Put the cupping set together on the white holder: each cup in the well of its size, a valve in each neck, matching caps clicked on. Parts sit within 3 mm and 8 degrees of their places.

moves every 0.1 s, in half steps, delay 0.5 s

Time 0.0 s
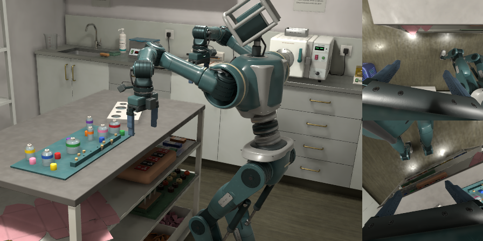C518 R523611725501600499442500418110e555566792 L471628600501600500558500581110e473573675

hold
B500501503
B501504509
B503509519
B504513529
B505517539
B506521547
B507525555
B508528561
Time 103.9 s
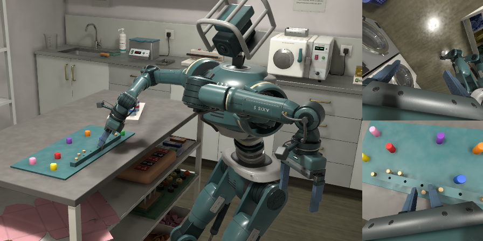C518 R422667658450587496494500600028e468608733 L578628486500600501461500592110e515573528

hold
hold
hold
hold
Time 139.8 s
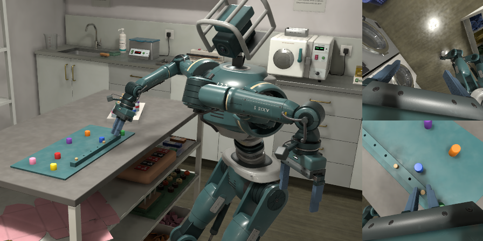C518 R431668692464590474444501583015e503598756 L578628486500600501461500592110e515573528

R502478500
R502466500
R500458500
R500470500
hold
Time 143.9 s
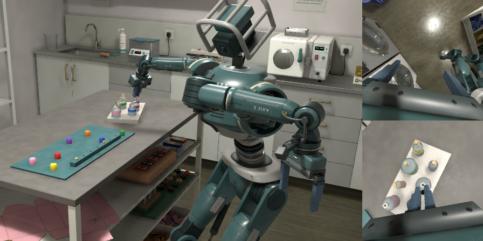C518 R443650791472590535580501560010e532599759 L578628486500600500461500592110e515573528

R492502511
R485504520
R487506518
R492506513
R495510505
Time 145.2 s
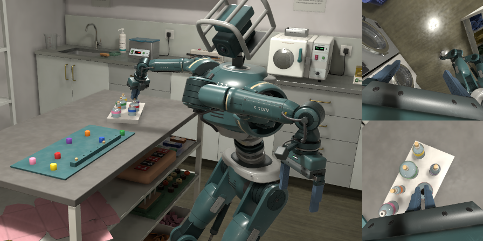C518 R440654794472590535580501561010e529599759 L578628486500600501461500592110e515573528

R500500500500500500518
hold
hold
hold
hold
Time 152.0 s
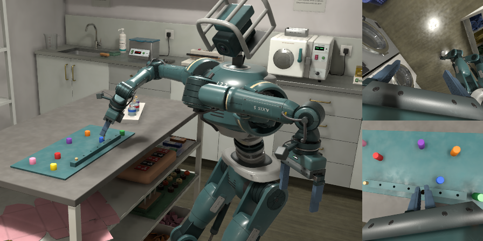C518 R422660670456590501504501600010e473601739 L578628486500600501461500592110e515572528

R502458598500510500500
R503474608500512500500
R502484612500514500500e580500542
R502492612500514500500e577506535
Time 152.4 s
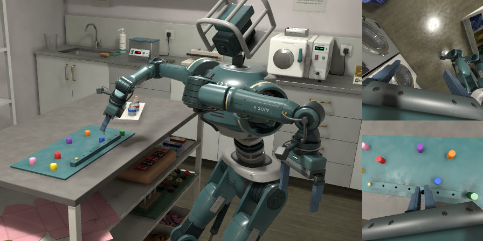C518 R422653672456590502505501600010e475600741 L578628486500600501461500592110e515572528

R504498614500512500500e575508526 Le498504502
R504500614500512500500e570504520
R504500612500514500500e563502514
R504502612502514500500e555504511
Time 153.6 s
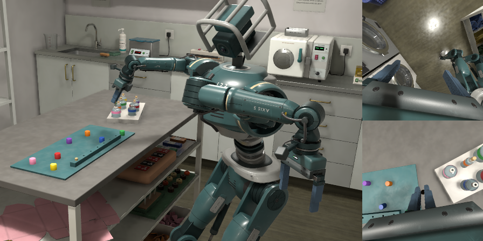C518 R423643740458590512531501595010e517600759 L578628486500600501461500592110e515573528

R501522520
R498518510
R500512502e498506500
R500508498e498506500
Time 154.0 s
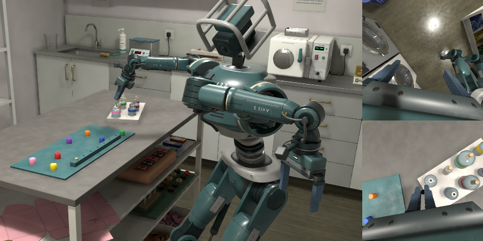C518 R424645758459590516538501593010e521599759 L578628486500600501461500592110e515573528

R500504500e500504500
hold
R500500500
hold
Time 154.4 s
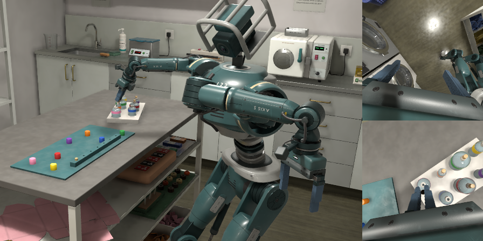C518 R424649764459590517539501592010e521599759 L578628486500600501461500592110e515573528

hold
R489502506
R478504511
R478506509
R487506506500502500500
R493510503
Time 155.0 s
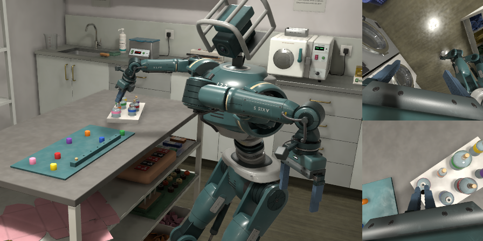C518 R424650764459590517539501592010e521600759 L578628486500600501461500592110e515573528

R498514502
R500520500
R502522500
R500516500
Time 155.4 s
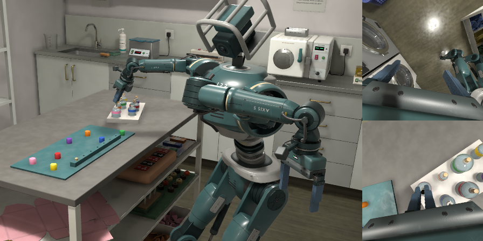C518 R421651765459590516539501592010e518600759 L578628486500600501461500592110e515573528

R500510500
hold
hold
R500500500500500500518
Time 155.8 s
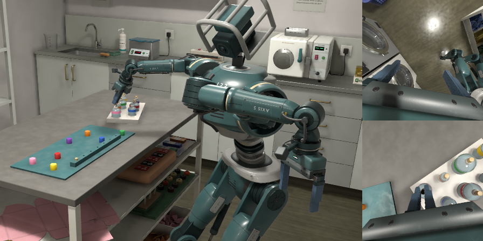C518 R420654766459590517540501592010e517600759 L578628486500600501461500592110e515573528

hold
hold
hold
hold
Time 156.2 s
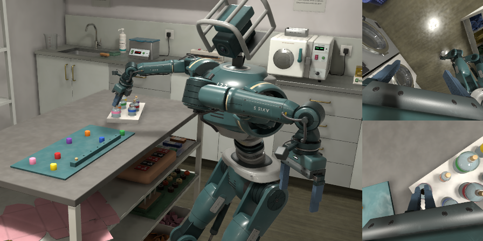C518 R420656766459590517540501592010e517600759 L578628486500600501461500592110e515573528

hold
R499486494500498500500
R497474483
R495470455500494500500
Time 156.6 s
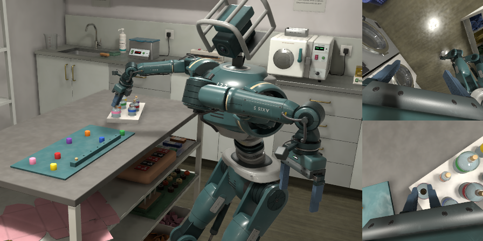C518 R420656766459590517540501592028e517600759 L578628486500600501461500592110e515573528

R492474428500490502500
R487482405500488502500e483506495
R485488394502488502500
R484492390502488502500
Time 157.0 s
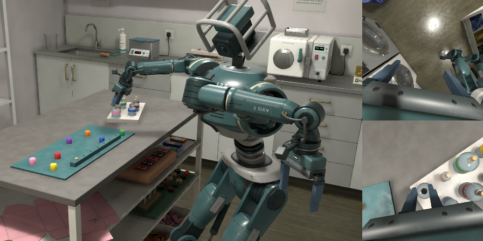C518 R420654765459590516539501592028e517599759 L578628486500600500461500592110e515573528

R488498389500486500500
R486498388500486500500
R486500388500486502500
R486500388500486502500
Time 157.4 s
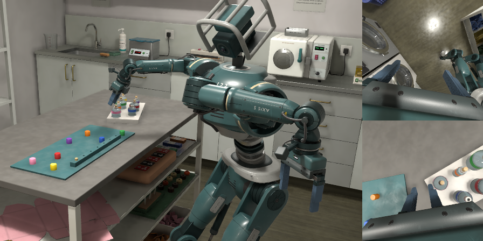C518 R418649748457589514532501595028e515600758 L578628486500600500461500592110e515573528

R486500388500486502500
R486500388500486502500
R488500389500486502500
R488498389500486502500
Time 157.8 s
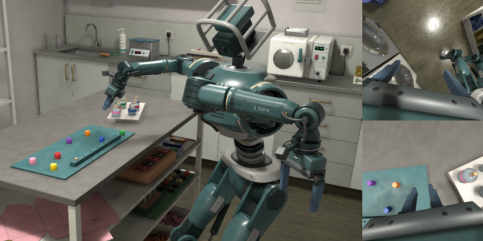C518 R415649725455589510523501597028e506599757 L578628486500600500461500592110e515573528

R488498389500486500500
R486500390500486500500e428494448 Le500500500
R486500390500486502500e428490442
R486498388500486502500
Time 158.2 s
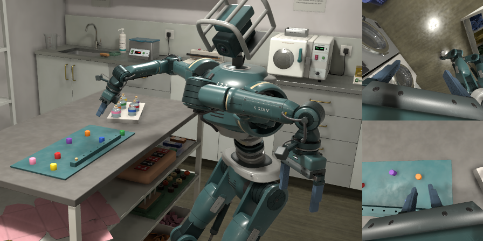C518 R412649701453588505513501599028e493598752 L578628486500600500461500592110e515573528

R488500387500486502500
R488502389500486502500
R488502391500486502500
R489506393498486502500e450500421
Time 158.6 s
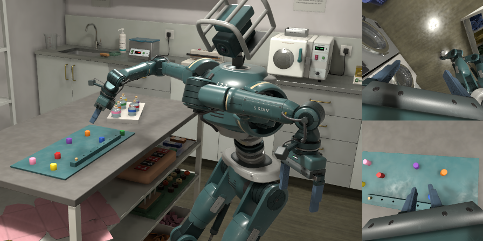C518 R410649677452588501503501600028e477598742 L578628486500600500461500592110e515573528

R489512395498488502500e456502422
R491520407500488502500e465504427
R493526422500490502500
R494532440500492502500
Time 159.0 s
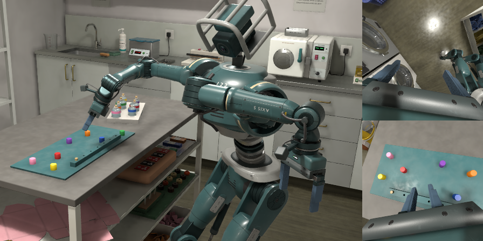C518 R407649653452587496492500600028e463598727 L578628486500600500461500592110e515573528

R495538455500494500500
R497540471500496500500
R498538486
R499528496
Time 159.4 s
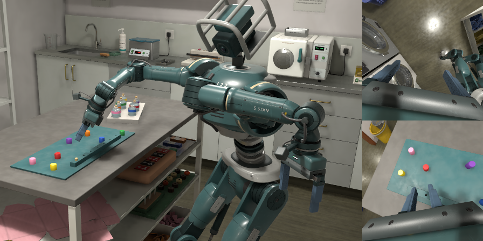C518 R405652632451587491483501599028e453598710 L578628486500600501461500592110e515573528

R500516498
R500508500
hold
hold
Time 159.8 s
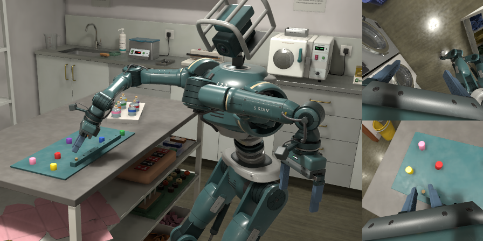C518 R404660624451587490480500598028e450602701 L578628486500600501461500592110e515573528

hold
R500514500
R500526500
R500524500
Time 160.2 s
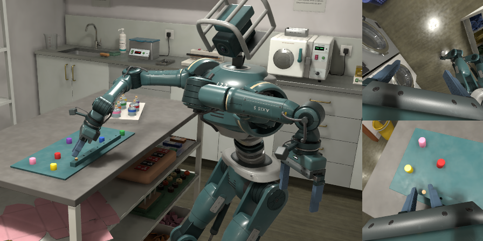C518 R404664623451587489480501598028e450604700 L578628486500600501461500592110e515573528

R500512500
hold
hold
R500500500500498500472
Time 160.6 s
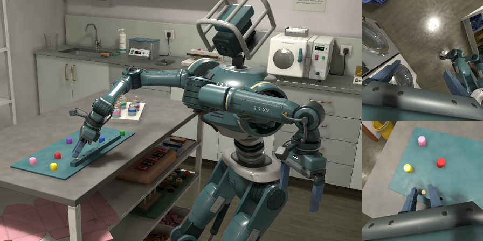C518 R404666623451587489480501598028e450604700 L578628486500600501461500592110e515573528

hold
hold
hold
hold
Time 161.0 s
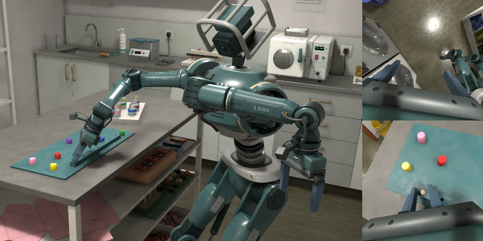C518 R404668623451587489480501598028e450606700 L578628486500600501461500592110e515573528

hold
R500498500
R500488500
R500476500
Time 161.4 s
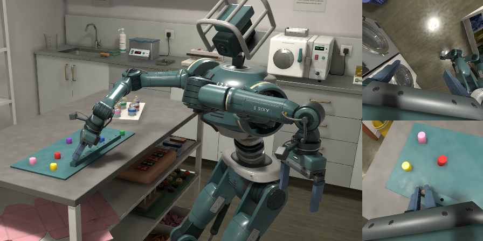C518 R404668623451587489479501598010e450606700 L578628486500600501461500592110e515573528

R500464500
R500460500
R500472498
hold
hold
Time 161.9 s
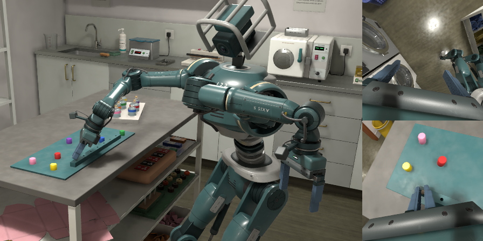C518 R404666623451587489479501598010e450606700 L578628486500600501461500592110e515573528

hold
R502484502500502500500
R503466509e501476508
R506448525500506500500
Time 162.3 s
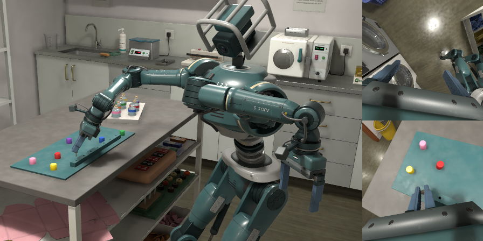C518 R404660623451587489479501598010e450603701 L578628486500600501461500592110e515573528

R511440546500512500500
R517444572500518500500
R522456591500524500500
R526470603500526500500
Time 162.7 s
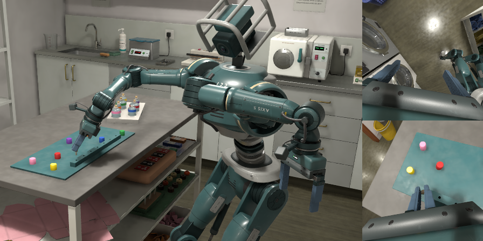C518 R404658623451587489480501598010e450602701 L578628486500600501461500592110e515573528

R527482608500528500500
R527492610500528498500
R527498610500528498500
R527500610500528500500
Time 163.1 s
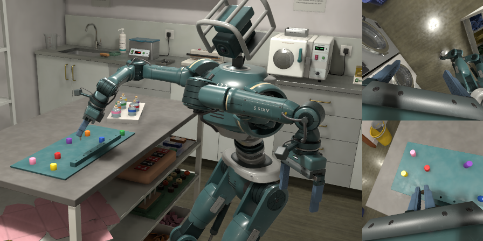C518 R407646635450586494489501599010e453596709 L578628486500600501461500592110e515573528

R527502610502528500500
R529502610502528500500
R529500610500526500500
R529500610500528498500
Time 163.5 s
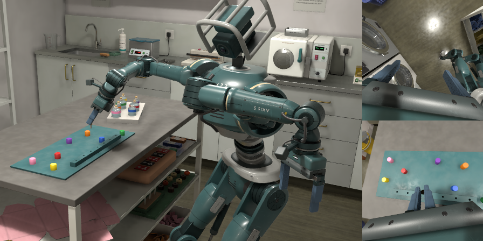C518 R413642658450587504509501600010e461596725 L578628486500600501461500592110e515573528

R529502610500528498500
R529502608500528500500
R529500608500528500500
R529500608500528500500
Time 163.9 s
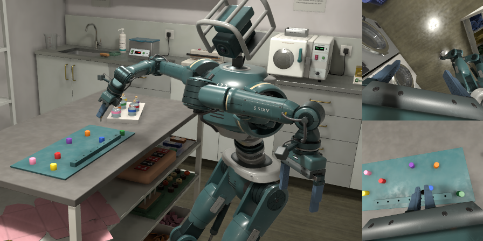C518 R419643681452586514530501596010e474597740 L578628486500600501461500592110e515573528

R529500608502526500500
R531500610502526498500e576510521 Le500500498
R531500610500528498500e570514516
R529502608500528500500e565510511
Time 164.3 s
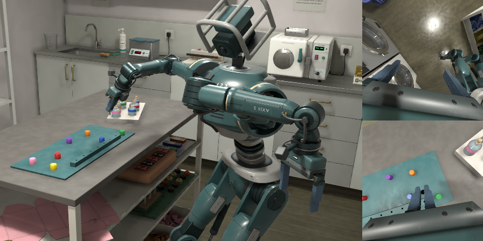C518 R425643705456587523549501587010e491598751 L578628486500600501461500592110e515573528

R531502606500528500500e563506508
R531502606500526500500e558504505
R530504602502526500500e546506502 Le500496502
R525508593502524500500
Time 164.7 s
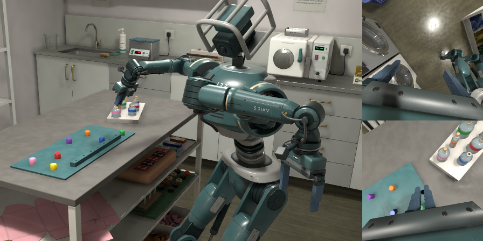C518 R431642728462587532565500576010e508600757 L578628486500600501461500592110e515573528

R521510580500520500500
R520514564500516500500
R516516549500514500500
R511518534502510500500
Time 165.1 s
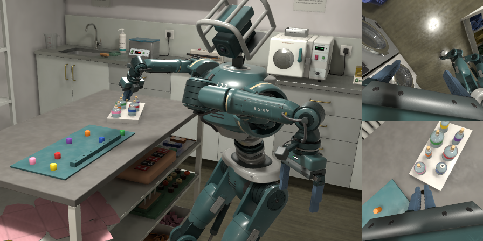C518 R437643751469587539579501562010e522601759 L578629486500600501461500592110e515574528

R505520521
R503516509500502500500
R502512502
R500508500
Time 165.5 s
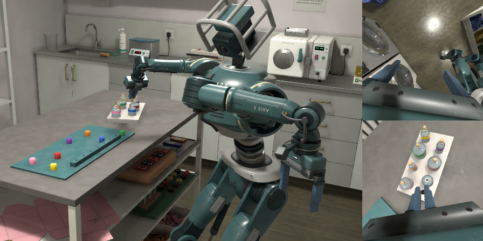C518 R442645767474587543587501550010e529602759 L578628486500600501461500592110e515573528

hold
R498502500
hold
hold
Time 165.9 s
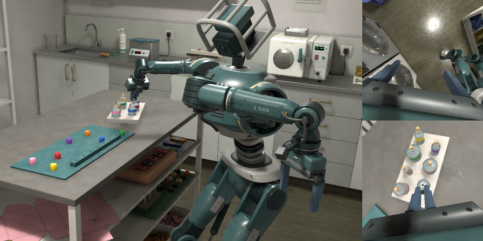C518 R443649771476587544589501546010e530601759 L578628486500600501461500592110e515573528

hold
R494502511
R486504524e488506500
R486506522
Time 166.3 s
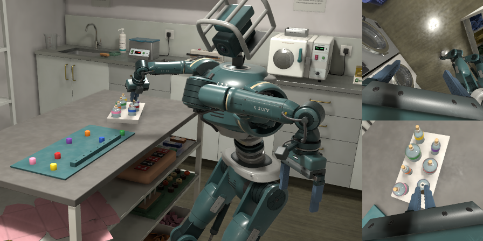C518 R443650771476587544589501546010e530601759 L578628486500600501461500592110e515573528

R491506515
R497510508
R498514502
R498518500
R500520500
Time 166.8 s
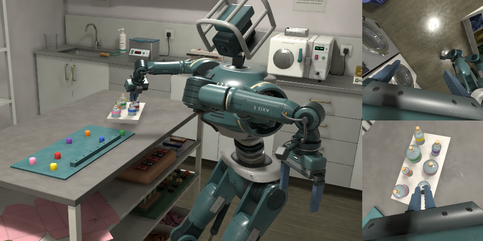C518 R441650774476587544589501546010e529602759 L578628486500600501461500592110e515573528

R500516500
R500510500
R500506500
hold
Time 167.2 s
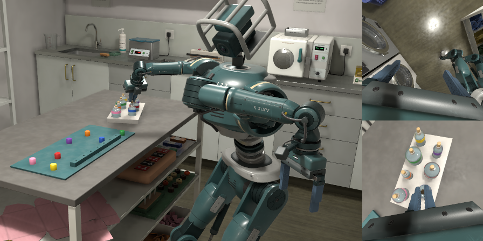C518 R440653776476587544589501546010e528602759 L578628486500600501461500592110e515573528

hold
R500500500500500500518
hold
hold
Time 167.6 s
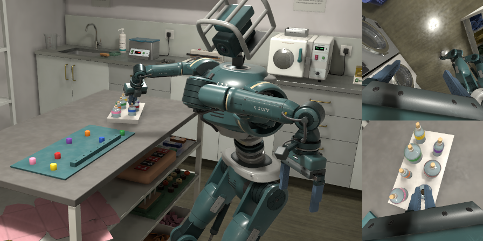C518 R440656776476587544589501546010e527602759 L578628486500600501461500592110e515573528

hold
hold
hold
R499488496500496500500
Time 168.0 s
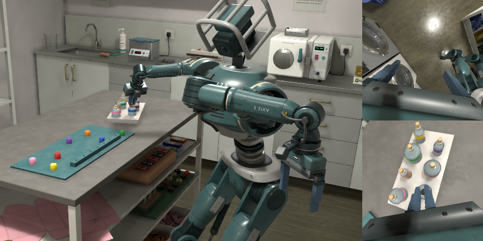C518 R440656776476587544589501546015e527602759 L578628486500600501461500592110e515573528

R500476488500492500500
R498474475500482498500
R496478463500474498511e510504500
R493484454500468498500e516508499
R494490448498464498500
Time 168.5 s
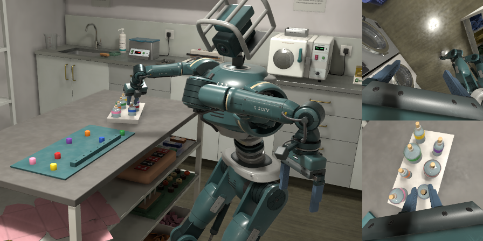C518 R440656776476587544589501546028e527602759 L578628486500600501461500592110e515573528

R493494446498462500500
R495498446498462498500
R495494446498462498500
R497496447500462498500
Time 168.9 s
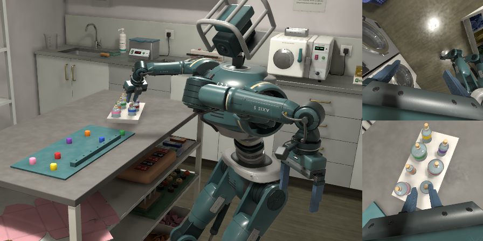C518 R439651771472587541582500557029e529602759 L578628486500600500461500592110e515573528

R495498446500462500500e504506499
R495500446498462498500
R495500446498462498500
R497500445498462498500
